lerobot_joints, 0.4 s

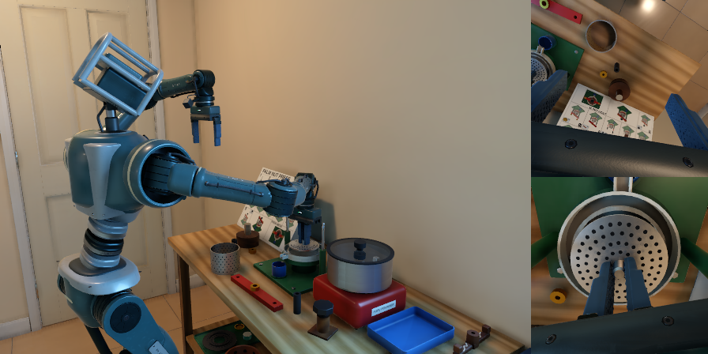R joints 70 44 -76 76 77 -87 29, 539 -299 119, -1 0 -100, -2 100 0, 13. L joints 129 12 -89 90 -52 98 -99, 352 -15 462, 0 0 -100, 0 100 0, 110. Torso joints 428. Base. Camera -492 -1146 640, 69 69 -22, 70 -71 -2
{"right_j1.pos": 70.4, "right_j2.pos": 44.4, "right_j3.pos": -76.0, "right_j4.pos": 75.7, "right_j5.pos": 77.1, "right_j6.pos": -87.3, "right_j7.pos": 29.0, "right_grip.pos": 12, "left_j1.pos": 128.5, "left_j2.pos": 12.1, "left_j3.pos": -89.1, "left_j4.pos": 89.9, "left_j5.pos": -52.0, "left_j6.pos": 98.3, "left_j7.pos": -99.1, "left_grip.pos": 100, "t1.pos": 427.9, "forward.pos": 0.0, "left.pos": 0.0, "turn_left.pos": 0.0}

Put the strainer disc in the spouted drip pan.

{"right_j1.pos": 68.7, "right_j2.pos": 43.8, "right_j3.pos": -76.3, "right_j4.pos": 74.5, "right_j5.pos": 76.2, "right_j6.pos": -85.3, "right_j7.pos": 28.6, "right_grip.pos": 0, "left_j1.pos": 128.5, "left_j2.pos": 12.1, "left_j3.pos": -89.1, "left_j4.pos": 89.9, "left_j5.pos": -52.0, "left_j6.pos": 98.3, "left_j7.pos": -99.1, "left_grip.pos": 100, "t1.pos": 428.0, "forward.pos": -0.1, "left.pos": 0.1, "turn_left.pos": 0.0}
